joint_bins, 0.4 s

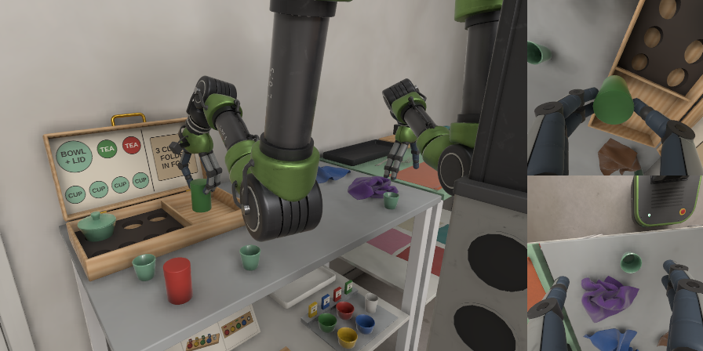R joints 33 -16 131 -32 -90 -130, 299 -432 973, 0 0 -100, 0 100 0, 126, tips 0 -75 146, 12 74 147, -12 74 147. L joints -14 4 115 -20 -84 -151, 520 147 997, 0 -1 -100, 95 32 0, 43, tips 0 30 145, 12 -31 146, -12 -30 147. Torso joints 718. Base. Camera -204 505 1290, 75 -58 -32, -62 -79 -1

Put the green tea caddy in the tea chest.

128 128 128 128 128 128 255 128 128 128 128 128 128 128 128 128 155 154 93 133 139 124 57 128 128 128 128 128 128 128 128 128 128 128 128 128
